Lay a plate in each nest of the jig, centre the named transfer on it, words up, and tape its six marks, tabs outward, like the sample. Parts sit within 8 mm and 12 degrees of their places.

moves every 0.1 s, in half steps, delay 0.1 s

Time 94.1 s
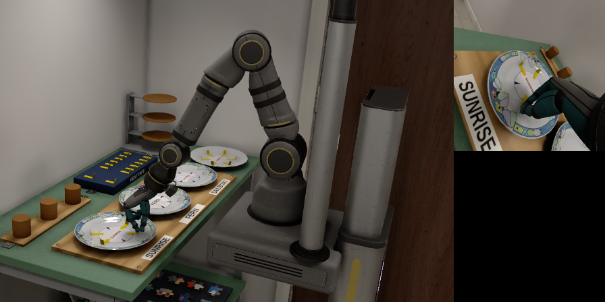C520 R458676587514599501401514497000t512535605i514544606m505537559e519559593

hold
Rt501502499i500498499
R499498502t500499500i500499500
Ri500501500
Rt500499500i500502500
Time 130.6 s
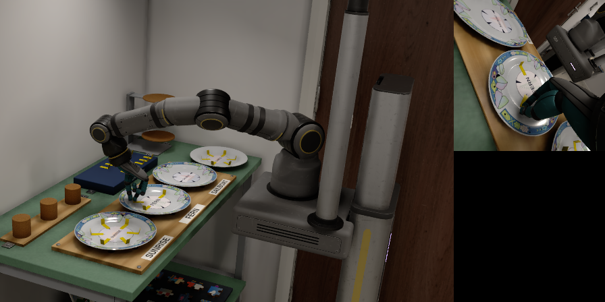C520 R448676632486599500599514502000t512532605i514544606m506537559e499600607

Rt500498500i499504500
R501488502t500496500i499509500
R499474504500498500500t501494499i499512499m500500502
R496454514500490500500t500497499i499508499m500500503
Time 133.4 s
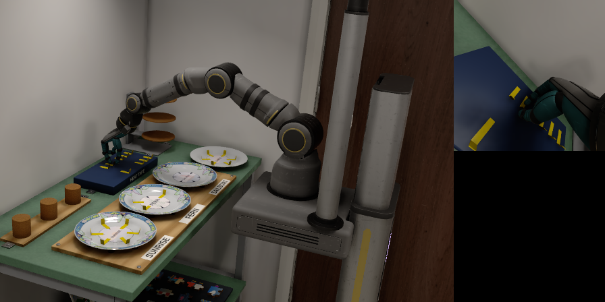C520 R423673692513599495407514535005t512527605i513552605m506537562e506592653

hold
Rt500506500i500496501
hold
Rt501506500i501495500
Rt500506500i501492499
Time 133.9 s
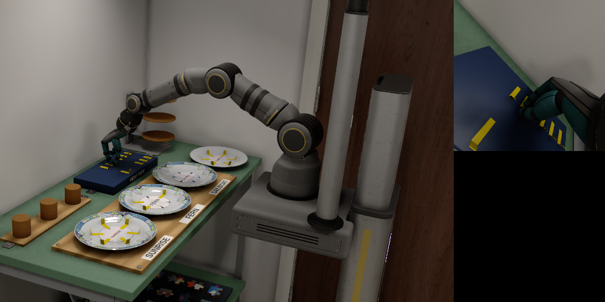C520 R423673692513599495407514535000t512531605i513549606m506537562e506592653

R501492502t501504498i501494498
R501482502t501504498i501494498m500500498
R507466496500498500500t500506498i501494498m500500497
R516448485500496500500
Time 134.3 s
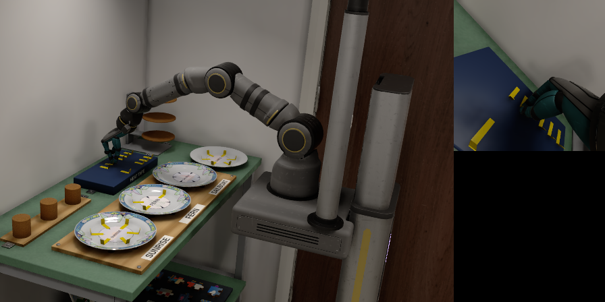C520 R424671692513599495407514535000t513533605i514542605m506537561e506591653

R538448459500492500500t500507499m500500498
R568462426500486500500
R593482397499480498500
R610494380499476498500
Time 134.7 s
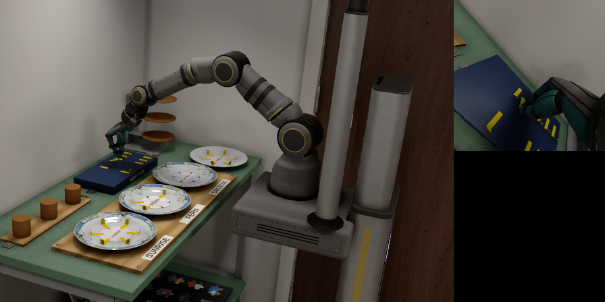C520 R429665686513599496406513531000t512533605i514542605m506537559e510583651

R619500373499474498500
R622502370499474498500
R622504370498474499500
R622504370498474499500
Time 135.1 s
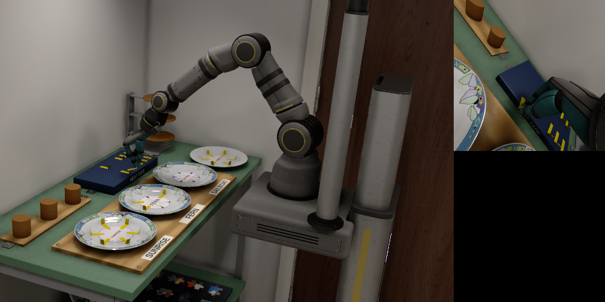C520 R446665668513599498403513519000t512533605i514542605m506537559e522568645

R622506370499474498500
R622506370499474498500
R613514381499476498500
R596526403499480498500t502507498i500499500
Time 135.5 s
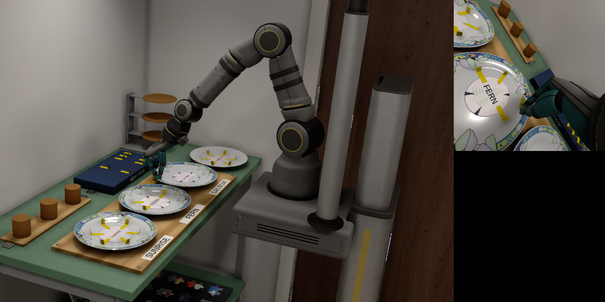C520 R465666648513599499401513505000t512533605i514542605m506537559e535559640

R572540433499486498500
R545548464
R526546484
R515538495
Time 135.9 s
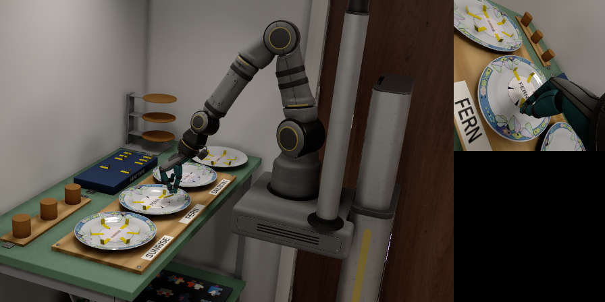C520 R476671638514599501401514498000t513535605i514544606m506537559e541557639

R510526499i501495498
R506516500
hold
hold
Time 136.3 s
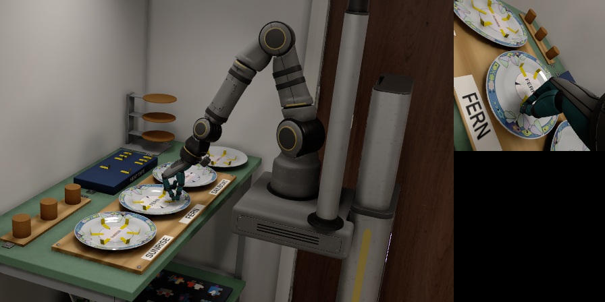C520 R477675638514599500401514498000t513535605i514545606m506537559e538559643

hold
hold
Rt500503499i500498499
R499498502t500501500i500499500
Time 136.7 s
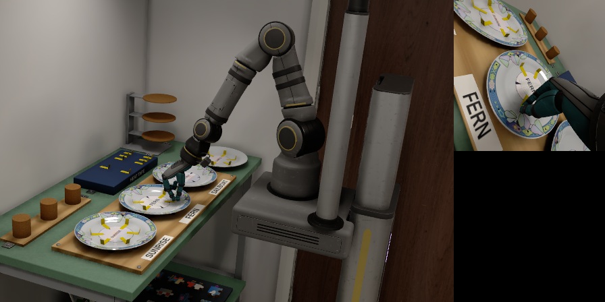C520 R477676638514599500401514498000t513535605i514545606m506537559e538559643

Rt500499500i500501500
Rt500498500i500501500
Rt500498500i500502500
R500498500t500497500i499503500
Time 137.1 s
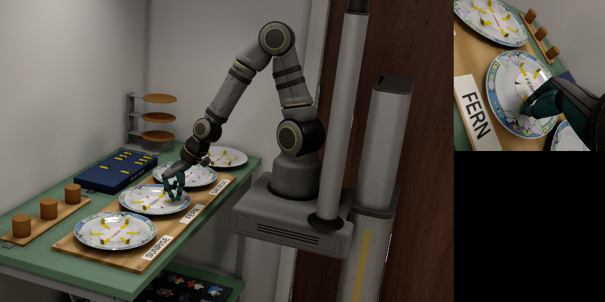C520 R477676638514599500401514498000t513533605i514546606m506537559e538559643

R500488500t500493500i499507500m500500501
R499474502t500494499i499505499m500500502
R491454511500502500500t500496499m500499503
R478440525500506500500i500501500m499500502
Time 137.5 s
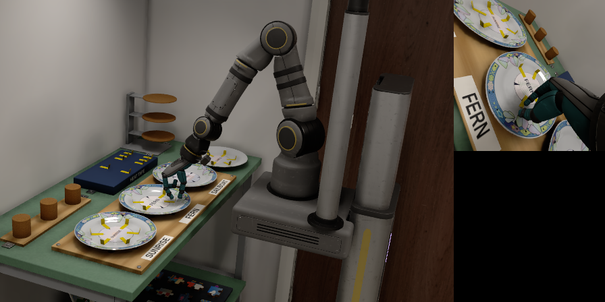C520 R477674638514599500401514498004t513527605i513551605m506537560e539558642

R449448555500514500500
R421464586500522500500m500500501
R398482612500528500500m500500501
R386492628500532500500
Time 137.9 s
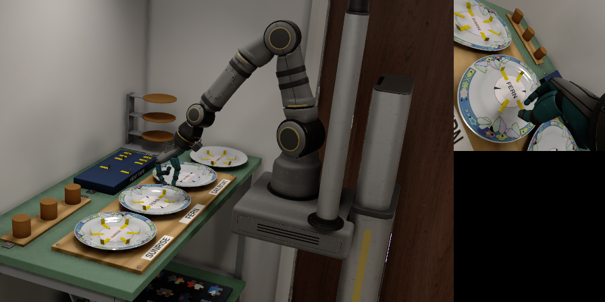C520 R470666645514599499401514505005t513527604i513552605m505537562e541557638

R381498633502534499500
R382498635502536501500
R384500630502534501500
R394502619502530501500
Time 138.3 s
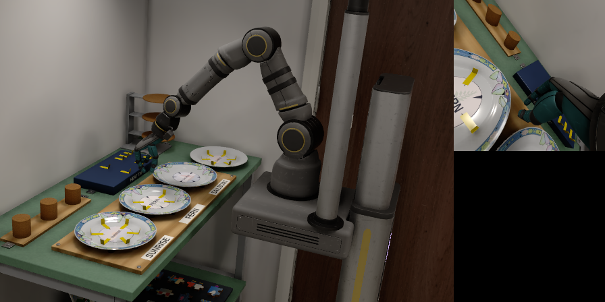C520 R452666664514599496403515522005t513527604i513552605m505537562e528563642

R417518592502524501500
R444536563501516502500
R468544534501510502500
R486542517
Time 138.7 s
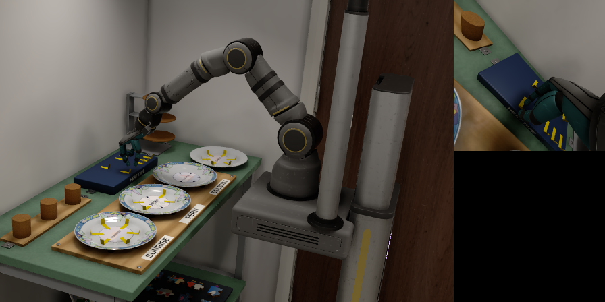C520 R439668678514599495407515533005t513527604i513552605m505537562e517572646

R496530507
hold
hold
R500502500
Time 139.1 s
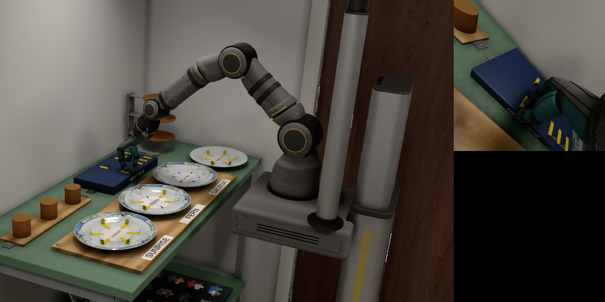C520 R438673679513599495407514535005t513527604i513552605m505537562e514576647

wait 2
Rt500504500i501495500
hold
Rt500504500i501494500
Rt500504500i500494500
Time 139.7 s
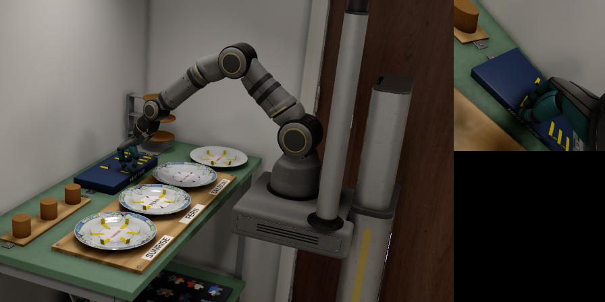C520 R438673679513599495407514535001t513529604i514549606m505537562e514576648

Rt500504500i500495499
Rt500504500i500496499
R500492500t500501500
R500482500t500503499i501496499m500500499
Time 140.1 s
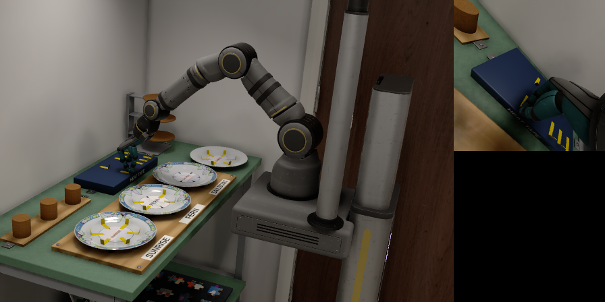C520 R438673679513599495407514535000t513532605i514544605m505537562e514576648

R501466498500492500500m500500497
R505448490500480500500
R513448473500452500500t500503499m500500497e539474518
R522464456499418498500
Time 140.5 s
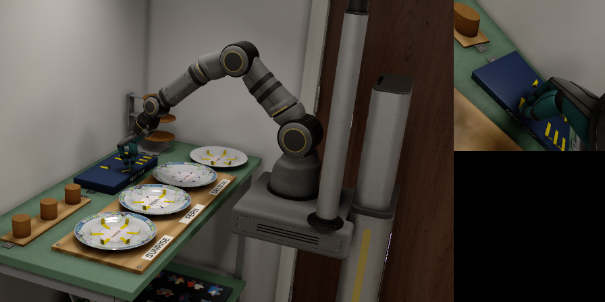C520 R438669678513599495406514532000t513533604i514543605m505537560e516574647

R528482440499388498500
R529494435500370500500
R528498433499360502500
R527498436497356503500
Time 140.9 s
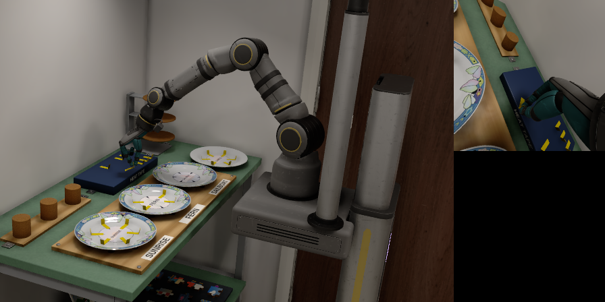C520 R443665670515599504404515477000t513533604i514543605m505537558e523573657

R527500438496356501500
R529500437496356501500
R530502439498356501500
R531502436498354501500
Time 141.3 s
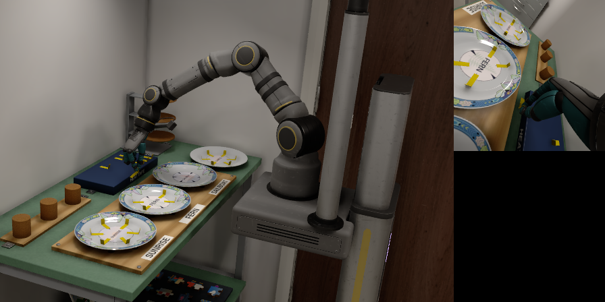C520 R446665662509599511437515424000t513533604i514543605m505537558e523578663

R533502436498356501500
R534504433498358501500
R532512438500372500500
R526530448499398498500t501503499i500497499
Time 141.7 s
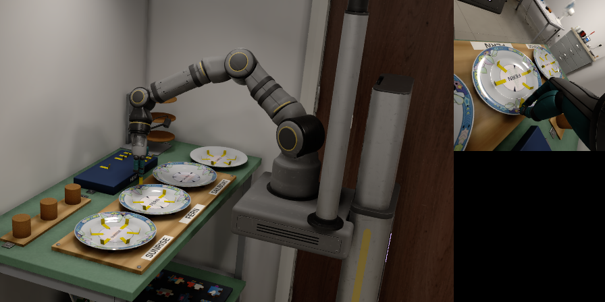C520 R451666652499599514506514401000t513533604i514543605m505537558e517584663

R516542464499430498500
R508548483499460498500
R499544498
R495534506
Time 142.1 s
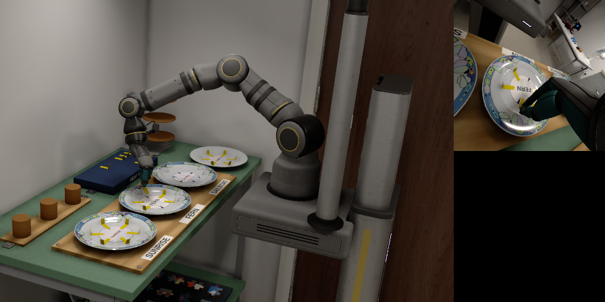C520 R454671645493599512549514414000t513533604i514543605m505537558e512588661

R494524508
R495514506
hold
hold
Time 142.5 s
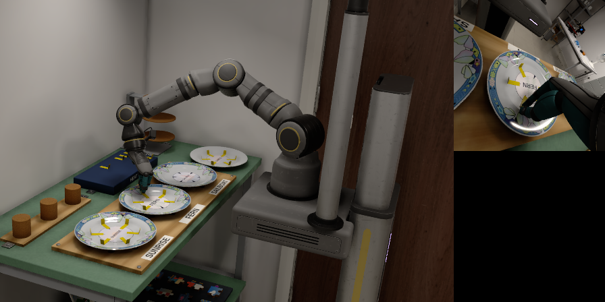C520 R453675646493599512552514416000t513533604i514543605m505537558e510592661

hold
hold
R501498502t501502500i500499500
R501496502t500501500i500499500
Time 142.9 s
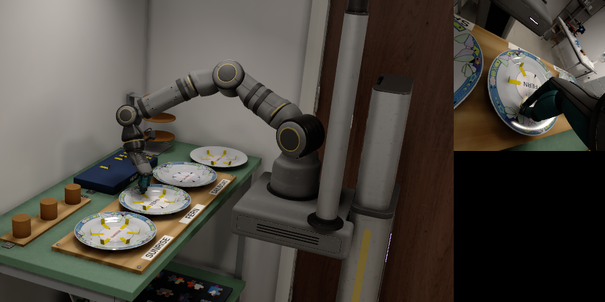C520 R453676646493599512552514416000t513532604i514543605m505537558e510592661

Rt500499500i500501500
Rt500498500i500502500
Rt500498500i500503500
R500498500t500497499i499505500
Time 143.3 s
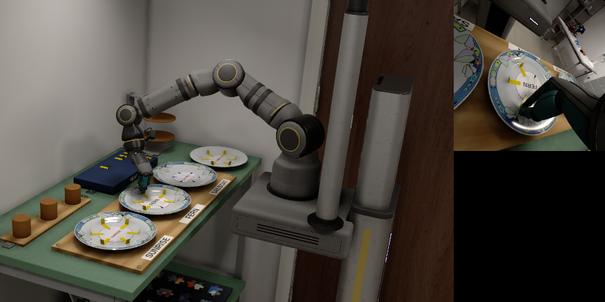C520 R453676646493599512552514416000t513531605i514542605m505537558e510592661

R500490500t500495499i498512499m500500502
R500478500i498511500m500500503
R497456505500506500500t500498500i499507499
R489440514500518500500m500500502
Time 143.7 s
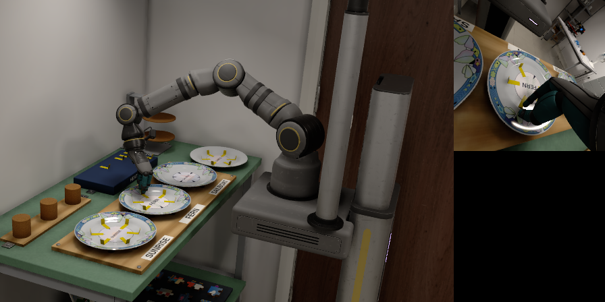C520 R453674646493599512552514416004t513526604i513549605m505537560e510591661

R474446533500550500500
R457464552500582500500t500501500
R445482568500610500500
R441492574500626500500
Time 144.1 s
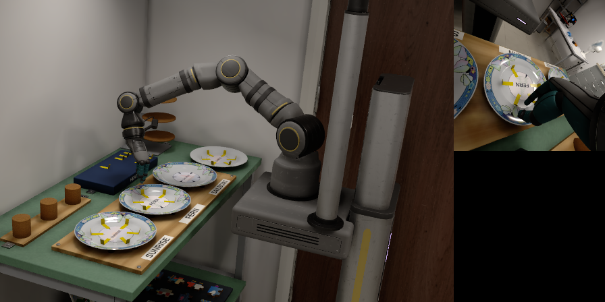C520 R450667650495599513535514407006t513526604i513552605m505537562e513589661

R441496574500632500500
R442496571501636502500
R444498571501636502500
R446498570501636502500
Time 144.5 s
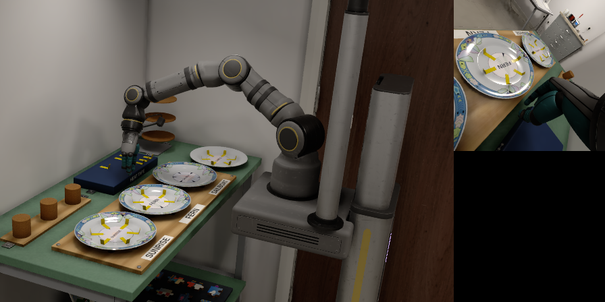C520 R441666660505599514471514405005t513527604i513552605m505537562e515588664

R446498570501636502500
R446498570501636502500
R444498573501636502500
R443498575501636502500
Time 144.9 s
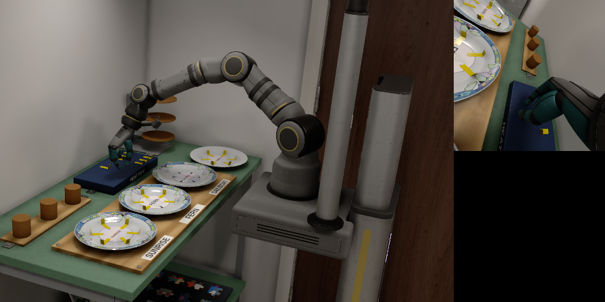C520 R433666670513599508417515447005t513527604i513552605m505537562e516585662

R441498576501628502500
R444500571501616502500
R456514555502586501500
R469532536502556501500
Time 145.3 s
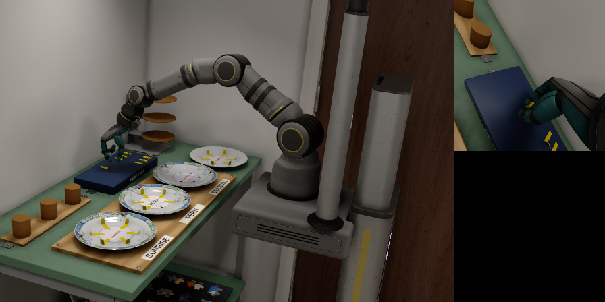C520 R425666681515599497402515510005t513527604i513552605m505537562e510585654

R484540517
R494540508502512501500
R499528502
hold
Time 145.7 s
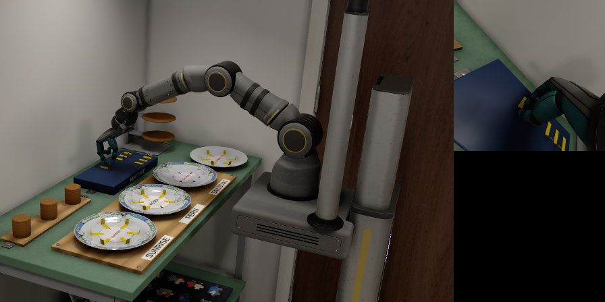C520 R421671685513599495407514534005t513527604i513552605m505537562e505590651

hold
hold
hold
Rt500501500i500498500
Rt500504500i500496500
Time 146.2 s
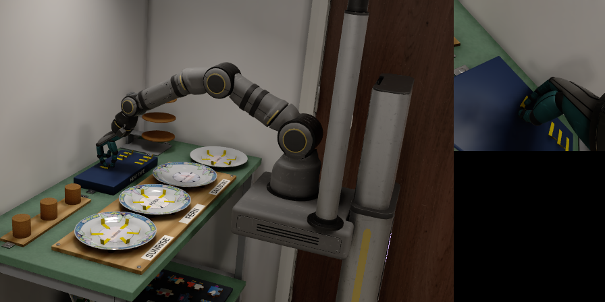C520 R421673685513599495407514534005t513527604i513552605m505537562e505591651

hold
Ri501496500
Rt500503500i501496500
Rt500503500i501496500
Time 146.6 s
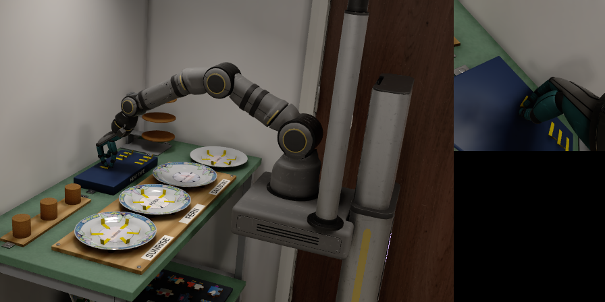C520 R421673685513599495407514534000t513530604i513548605m505537562e505591651

Rt500503500i500496500
Rt500503500i500496500
Rt500501500i500499500
Rt500502499i500497499m500500499
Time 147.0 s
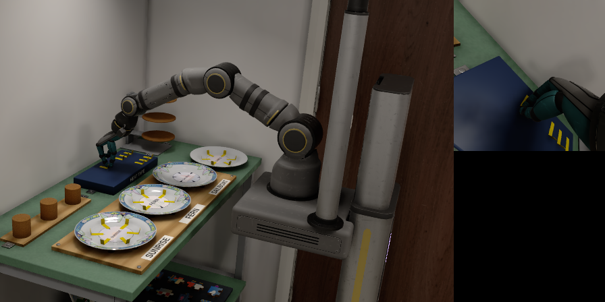C520 R421673685513599495407514534000t513532604i514545606m505537562e505591651

R500498500m500500498
R500490500t500503499m500500497
R502478499i500500499
R507458494500504500500m500500498
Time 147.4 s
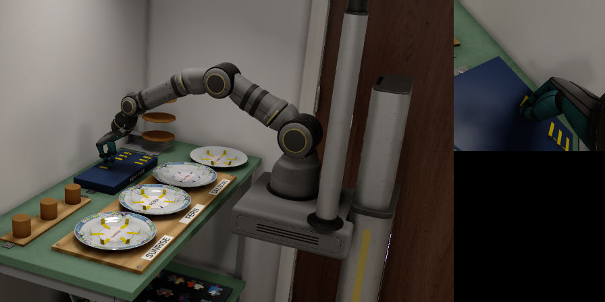C520 R421673685513599495407514534000t513531604i514542605m505537560e505591651

R517444480500508500500
R542452450500516500500
R566468420500524500500
R588488395500532500500
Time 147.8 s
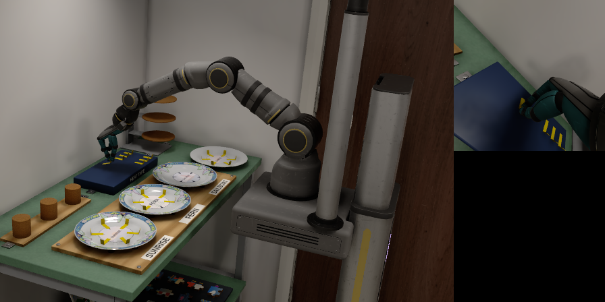C520 R423666683513599495408514537000t513532604i514542605m505537558e507585648

R599496383500538500500
R605500377499540498500
R607502374499542498500
R607502374499542498500
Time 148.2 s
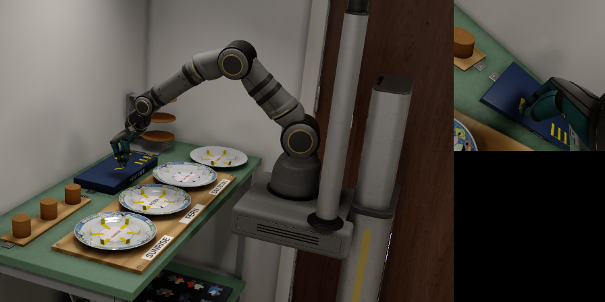C520 R438665664511599493417514555000t513532604i514542605m505537558e516569628

R606502373500542500500
R606502373500542500500
R606502373500540500500
R603502376500540500500
